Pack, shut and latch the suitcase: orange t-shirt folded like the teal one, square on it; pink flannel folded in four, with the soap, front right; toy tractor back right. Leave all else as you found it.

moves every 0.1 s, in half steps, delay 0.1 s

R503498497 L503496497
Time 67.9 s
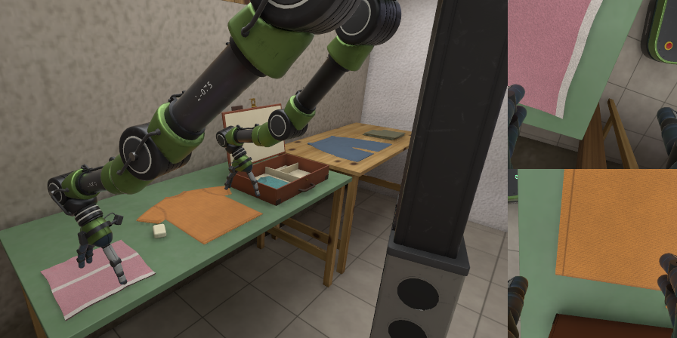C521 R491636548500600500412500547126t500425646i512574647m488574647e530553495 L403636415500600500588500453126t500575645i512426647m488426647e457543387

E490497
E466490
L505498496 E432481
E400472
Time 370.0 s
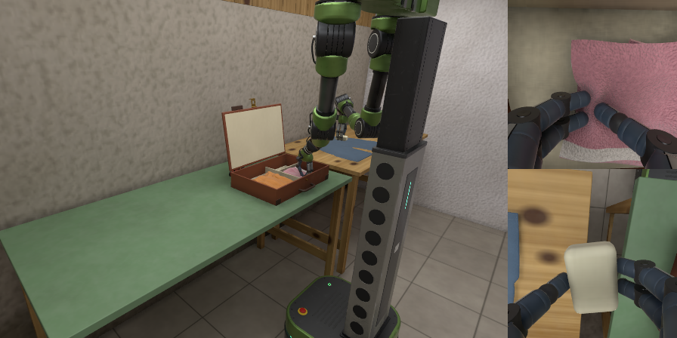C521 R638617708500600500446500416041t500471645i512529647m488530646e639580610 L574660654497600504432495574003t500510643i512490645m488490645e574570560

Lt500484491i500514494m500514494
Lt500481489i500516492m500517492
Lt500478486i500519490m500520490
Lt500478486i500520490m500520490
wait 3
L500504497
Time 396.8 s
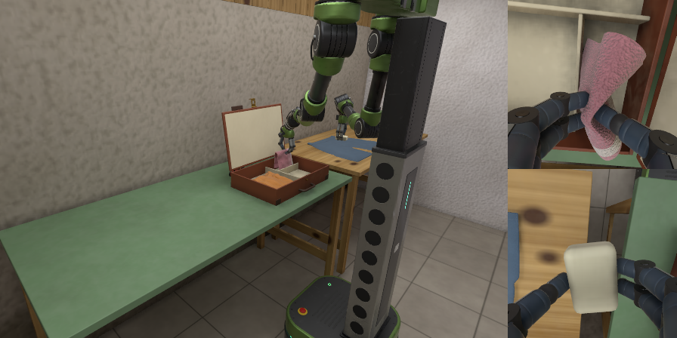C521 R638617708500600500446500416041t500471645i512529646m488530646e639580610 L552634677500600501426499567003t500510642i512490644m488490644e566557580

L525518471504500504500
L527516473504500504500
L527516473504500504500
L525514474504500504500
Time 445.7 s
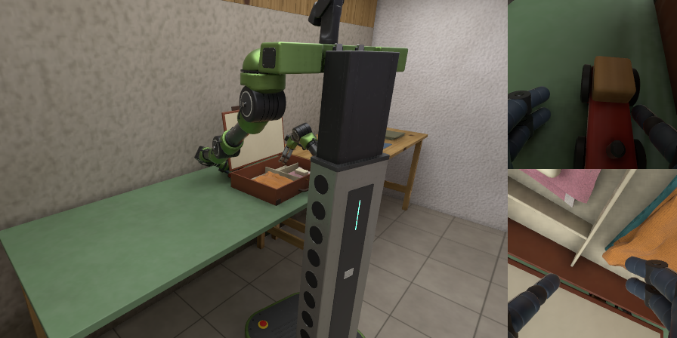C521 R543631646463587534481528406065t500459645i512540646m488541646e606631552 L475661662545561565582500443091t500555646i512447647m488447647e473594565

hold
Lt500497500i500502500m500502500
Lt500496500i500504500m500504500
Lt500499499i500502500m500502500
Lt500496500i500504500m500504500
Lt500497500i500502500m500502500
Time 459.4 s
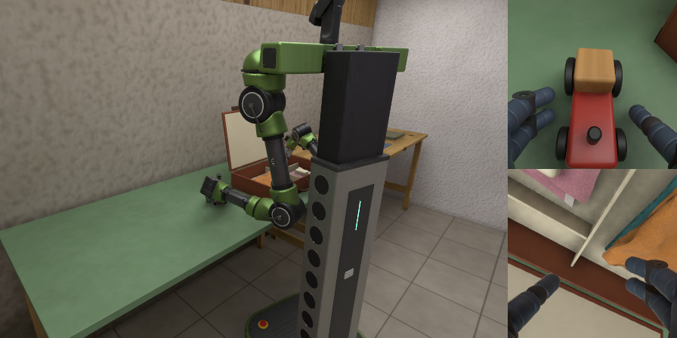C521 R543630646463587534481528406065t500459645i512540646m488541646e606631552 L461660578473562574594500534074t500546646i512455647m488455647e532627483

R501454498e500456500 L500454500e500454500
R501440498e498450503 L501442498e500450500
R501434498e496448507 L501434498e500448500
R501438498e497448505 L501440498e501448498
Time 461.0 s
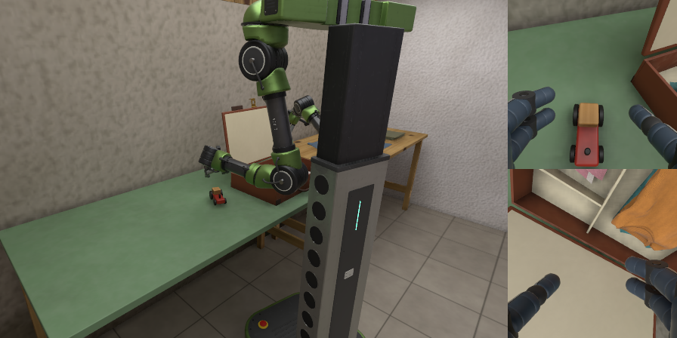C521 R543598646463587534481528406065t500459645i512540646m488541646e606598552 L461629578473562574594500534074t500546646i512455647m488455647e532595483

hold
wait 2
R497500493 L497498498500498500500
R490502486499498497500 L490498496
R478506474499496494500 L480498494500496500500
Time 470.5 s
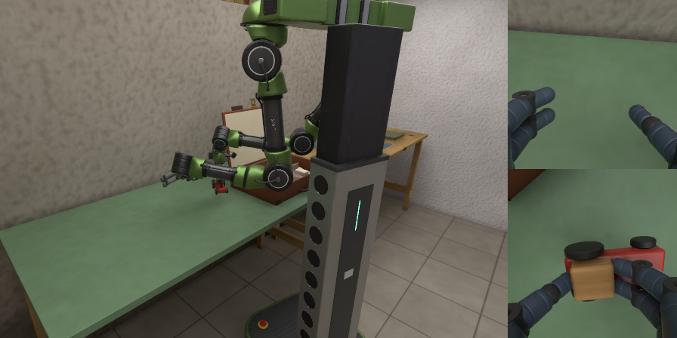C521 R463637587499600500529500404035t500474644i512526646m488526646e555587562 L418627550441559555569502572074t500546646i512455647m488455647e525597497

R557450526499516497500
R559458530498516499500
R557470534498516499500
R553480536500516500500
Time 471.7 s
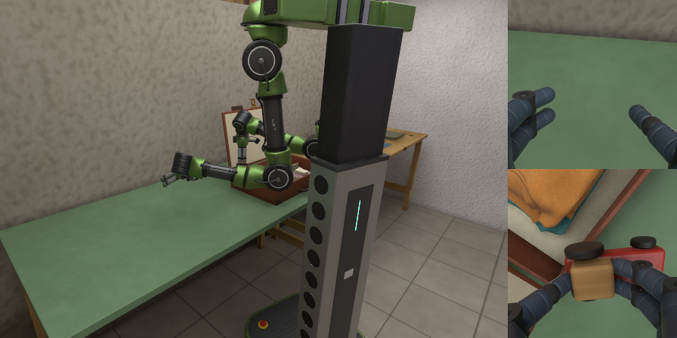C521 R491625607499600500499500400035t500474644i512526646m488526646e572594567 L418627550441559555569502572074t500546646i512455647m488455647e525598497

R560494550501518498500
R559494552501518498500
R559496552500518500500
R557496553500518500500
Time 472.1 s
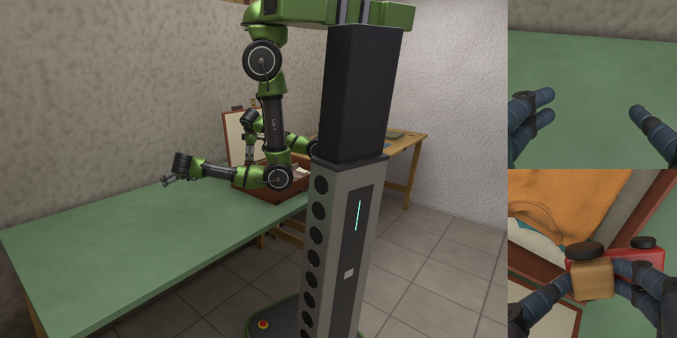C521 R501625616499600500487500401035t500474644i512526646m488526646e576595568 L418627550441559555569502572074t500546646i512455647m488455647e525598497

R557496553500518500500
R554498553500518500500
R554498553500518500500
R551498554500518500500
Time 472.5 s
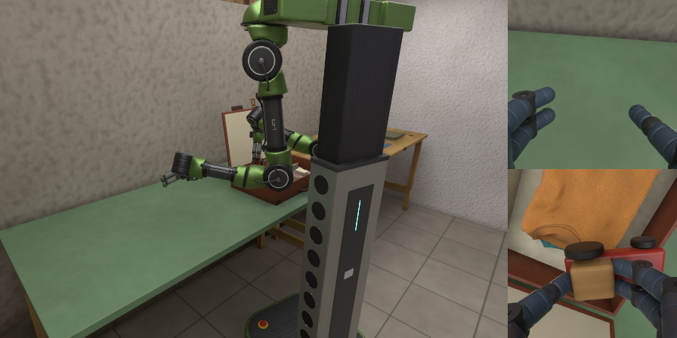C521 R510625626499600500476499403035t500474644i512526646m488526646e579595570 L418627550441559555569502572074t500546646i512455647m488455647e525598497

R551498554501516498500
R548500554501516498500
R547500556501516498500
R546500558500516500500
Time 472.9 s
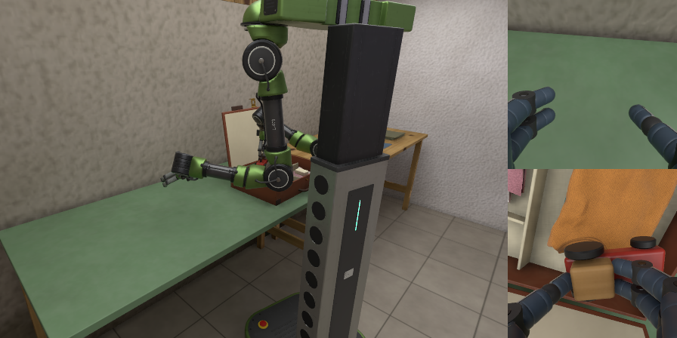C521 R519625635499600500467500406035t500474644i512526646m488526646e581595572 L418627550441559555569502572074t500546646i512455647m488455647e525598497

R546500558500516500500
R546502558500516500500
R545502559500516500500
R545502559500516500500
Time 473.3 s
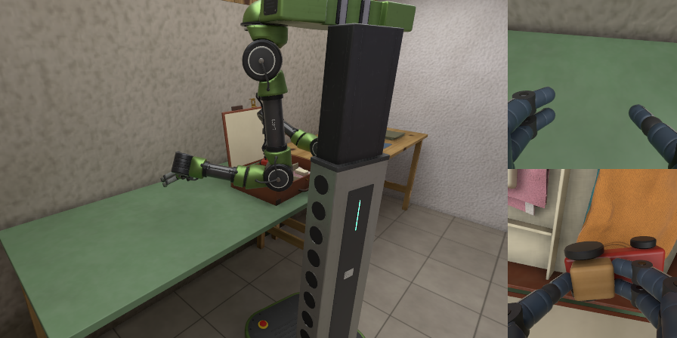C521 R526625646499600499458499409035t500474644i512526646m488526646e581595576 L418627550441559555569502572074t500546646i512455647m488455647e525598497

R542502560502516501500
R542502560503516499500
R541504559503516499500
R541504559500516500500
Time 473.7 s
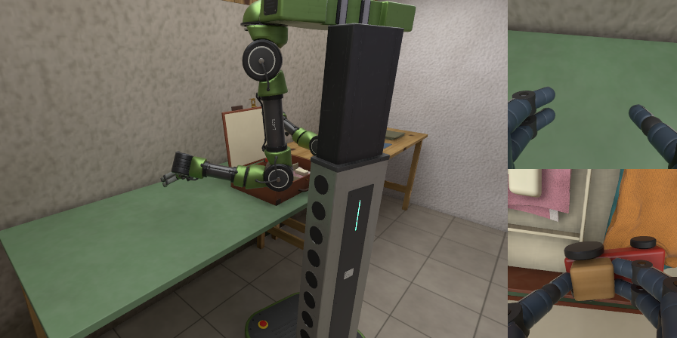C521 R534626657499600500449500414035t500474644i512526646m488526646e581594581 L418627550441559555569502572074t500546646i512455647m488455647e525597497

R541504559500516500500
R538504560500516500500
R538508560500514500500
R535510560500512500500
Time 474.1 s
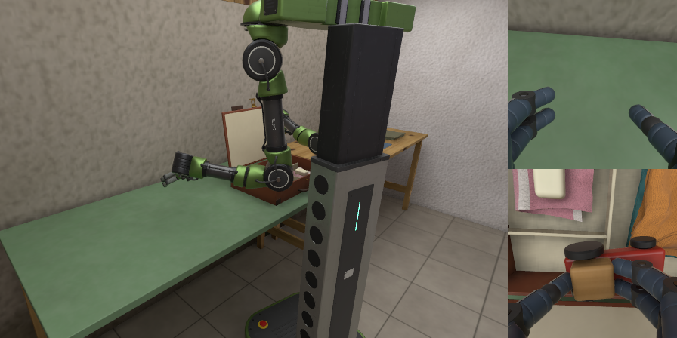C521 R540627667499600500441499419035t500474644i512526646m488526646e580592587 L418627550441559555569502572074t500546646i512455647m488455647e525597497

R532516561500512500500
R528518560503512499500
R526522557503510499500
R523520550503508499500
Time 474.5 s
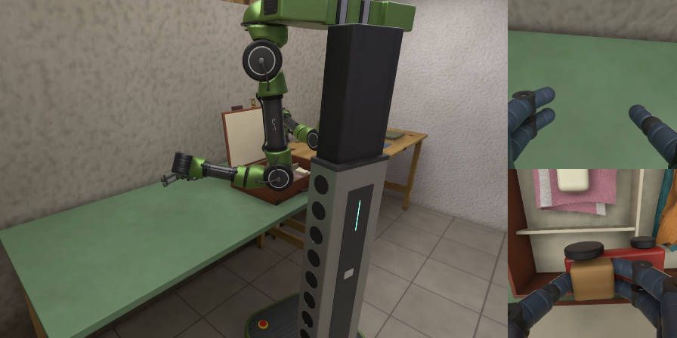C521 R546630678499600500435499424035t500474644i512526646m488526646e580589593 L418627550441559555569502572074t500546646i512455647m488455647e525597497

R516516538500506500500
R510508525500504500500t500511497i500490498m500488497
R505504510
hold
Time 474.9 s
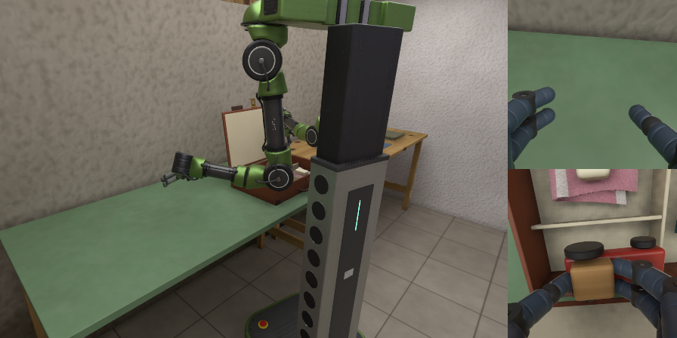C521 R548633685500600500433499426035t500474644i512526646m488526646e579587597 L418627550441559555569502572074t500546646i512455647m488455647e525597497

R503498499
hold
hold
hold
R501502498
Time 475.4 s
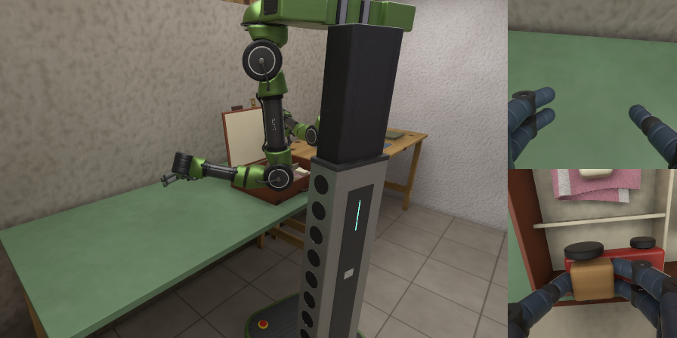C521 R548633685500600500433500426035t500474644i512526646m488526646e579587597 L418627550441559555569502572074t500546646i512455647m488455647e525597497

R502508497
R500518496
R502526494500502500500
R502534494
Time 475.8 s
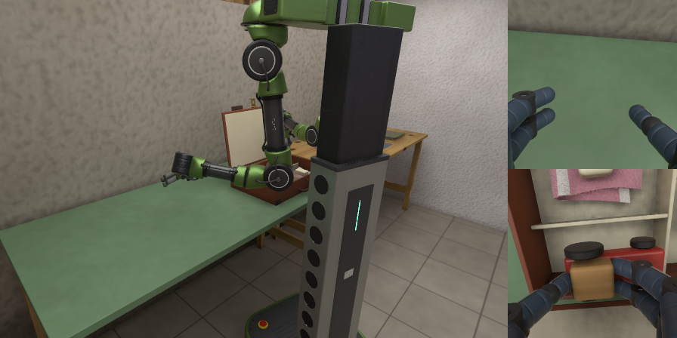C521 R548636685500600500432500426035t500474644i512526646m488526646e579587597 L418627550441559555569502572074t500546646i512455647m488455647e525597497

R503542495
R502544497
R501544498
R501540498
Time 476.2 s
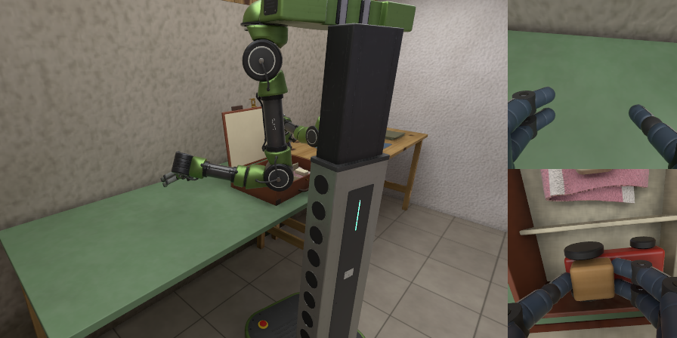C521 R549644684500600500432500427035t500474644i512526646m488526646e580588596 L418627550441559555569502572074t500546646i512455647m488455647e525597497

R501536498
R501528498
R501518498
hold
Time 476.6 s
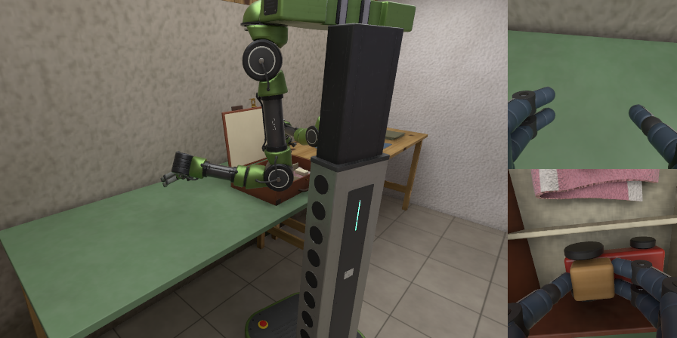C521 R549650684500600500432500427035t500474644i512526646m488526646e579588596 L418627550441559555569502572074t500546646i512455647m488455647e525597497

hold
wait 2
R503500499
R503504499
R503506499
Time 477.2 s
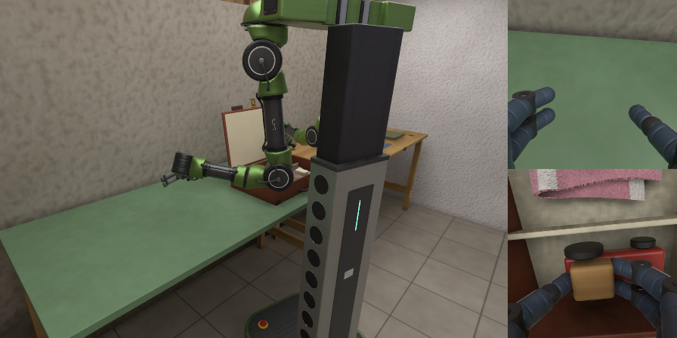C521 R549651684500600500432500427035t500474644i512526646m488526646e579588596 L418627550441559555569502572074t500546646i512455647m488455647e525597497

R501506498
R501506498
R501506498
hold
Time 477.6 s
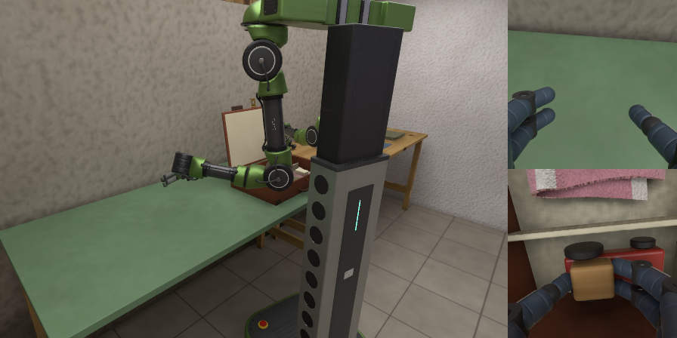C521 R549652684500600500432500427035t500474644i512526646m488526646e579588597 L418627550441559555569502572074t500546646i512455647m488455647e525597497

hold
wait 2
R501500498503498499500
hold
R501502498
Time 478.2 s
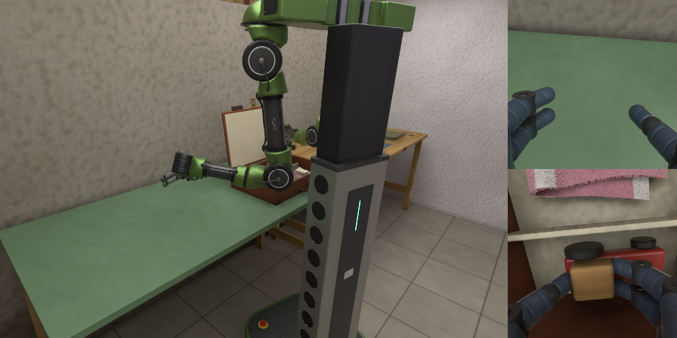C521 R549652684500600501432500426035t500474645i512526646m488526646e579588596 L418627550441559555569502572074t500546646i512455647m488455647e525597497

R501504498500500500500
hold
R501498498
hold
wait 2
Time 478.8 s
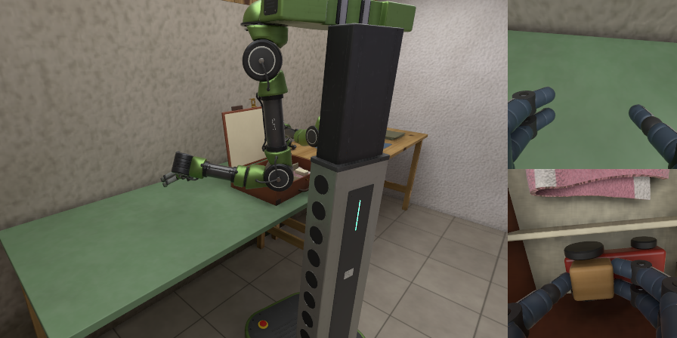C521 R549653685500600500432500426035t500474645i512526646m488526646e579588596 L418627550441559555569502572074t500546646i512455647m488455647e525598497

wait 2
Rt500510498i500491498m500490497
Rt500505499i500496499m500496499
Rt500499500i500501500m500501500
Rt500499500i500502500m500502500
Rt500498500i500502500m500502500
hold
Ri500501500m500501500
Rt500493500i500507500m500507500
Rm500507500
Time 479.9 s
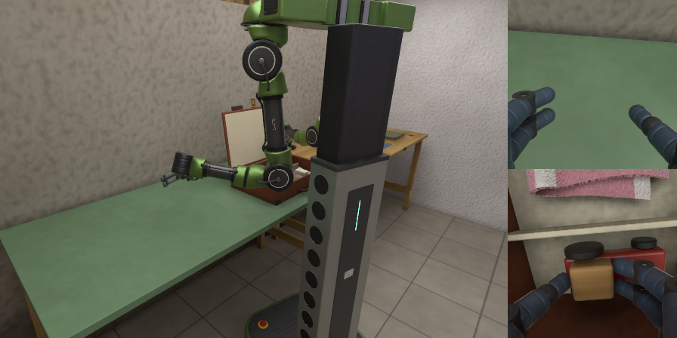C521 R549653684500600501432500426042t500470645i512529646m488529646e579588596 L418627550441559555569502572074t500546646i512455647m488455647e525597497

Rt500494500
hold
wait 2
R501494498
R501486498t500498500i500502500m500502500
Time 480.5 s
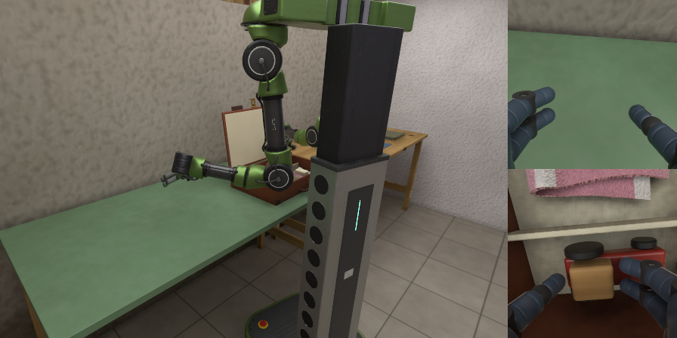C521 R549653684500600501432500426053t500464645i512535646m488535646e579588596 L418627550441559555569502572074t500546646i512455647m488455647e525597497

R502470497
R502452497i500502501
R503438495500496500500
R504428493500492500500
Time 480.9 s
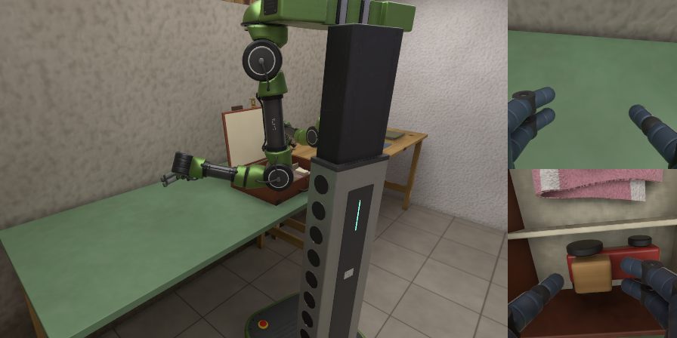C521 R549647684500600501432500426057t500462645i512537646m488536646e580588595 L418627550441559555569502572074t500546646i512455647m488455647e525597497

R506424483498488499500
R508422472498484499500
R509428463498482499500
R510436459500482500500
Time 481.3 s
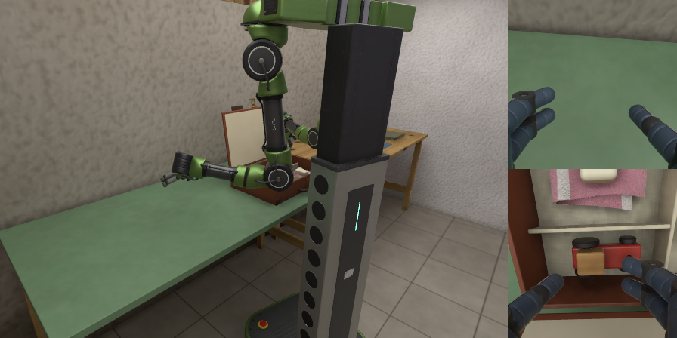C521 R550634681500600500438500421057t500462645i512537647m488536646e582590592 L418627550441559555569502572074t500546646i512455647m488455647e525597497

R509452463500484500500
R507468474
R505482484498494499500
hold
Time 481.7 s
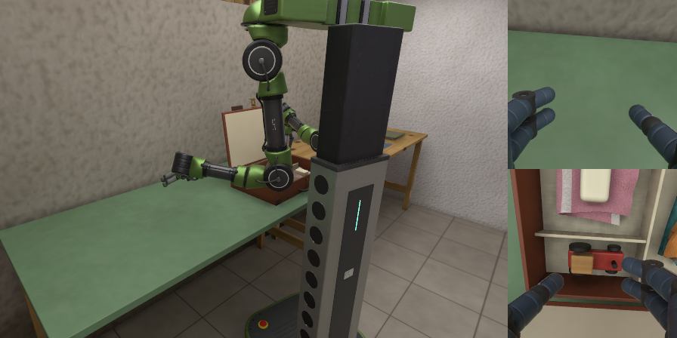C521 R551626676500600501445501416057t500462645i512537647m488536646e584592588 L418627550441559555569502572074t500546646i512455647m488455647e525597497

hold
R501498498
hold
hold
B498496503
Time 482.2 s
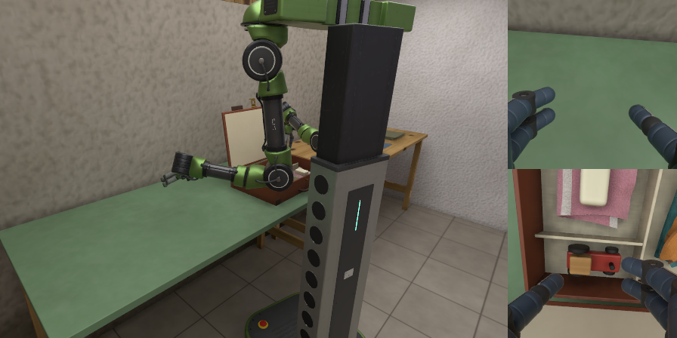C521 R551626675501600500446500416057t500462645i512537647m488536646e584592588 L418627550441559555569502572074t500546646i512455647m488455647e525597497

B492486511
B485474521
R511498498501500503500 B479463530
B474454536
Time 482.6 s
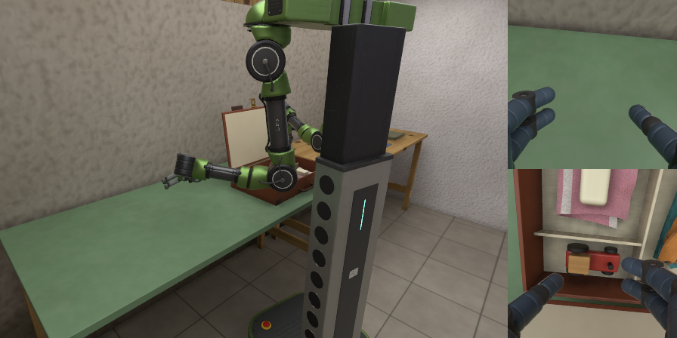C521 R551626675501600500450501414057t500462645i512537647m488536646e591592590 L424628544439559553566502575074t500546646i512455647m488455647e537597495

B471447540
B470445543
B471447542
B474452538
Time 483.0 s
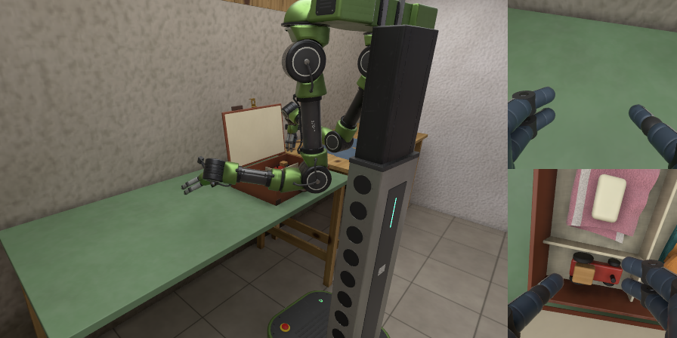C521 R559625674500600500460500408057t500462645i512537647m488536646e607592594 L448627529432559545556502583074t500546646i512455647m488455647e565597494

B478460532
B483470525
B489481515
hold
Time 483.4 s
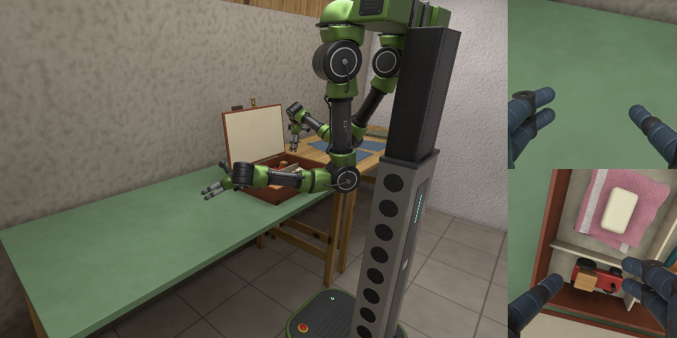C521 R563626675500600500469500405057t500462645i512537647m488536646e616592598 L465627520429559539549502587074t500546646i512455647m488455647e582598495

R494500497
hold
hold
hold
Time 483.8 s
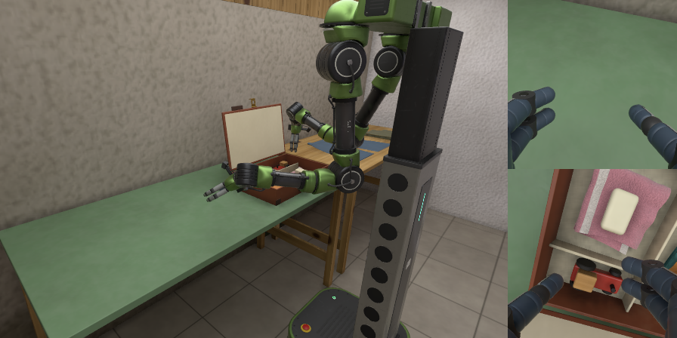C521 R562626674500600500469500405057t500462645i512537647m488536646e616592599 L465628520429559538549502587074t500546646i512455647m488455647e582598495

hold
hold
hold
hold
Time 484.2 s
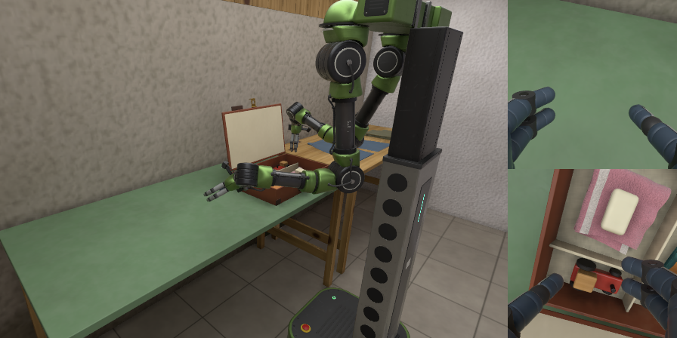C521 R563626675500600500469500405057t500462645i512537647m488536646e616592598 L466627520429559538549502587074t500546646i512455647m488455647e582597495

hold
hold
hold
hold
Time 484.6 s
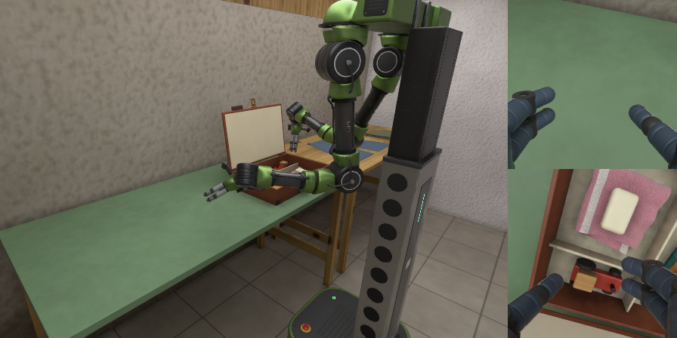C521 R562626675500600500469500405057t500462645i512537647m488536646e616592598 L465627520429559538549502587074t500546646i512455647m488455647e582597495

R501492499e499494501 L501492499e499494499
R501478499e499478501 L501478499e499480499
R501460499e499462501 L501460499e499462499
R501444499e497450503 L501444499e499452499
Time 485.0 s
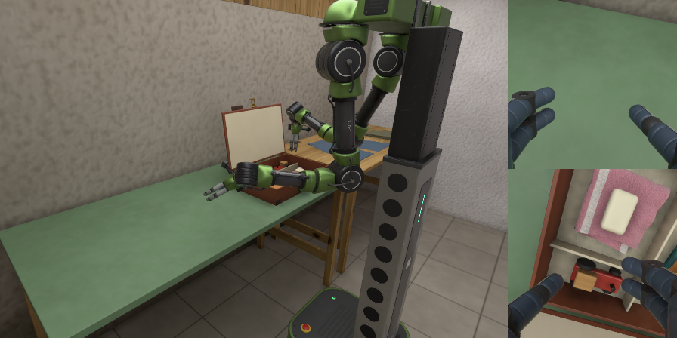C521 R562624675500600500469500405057t500462645i512537647m488536646e616589598 L465625520429559538549502587074t500546646i512455647m488455647e582595495

R501436499e497446503 L501438499e499448499
R501438499e497446503 L501440499e499448499
R501442499e499446501 L501442499e499448499
R501452499e500448500 L501452499e500448500
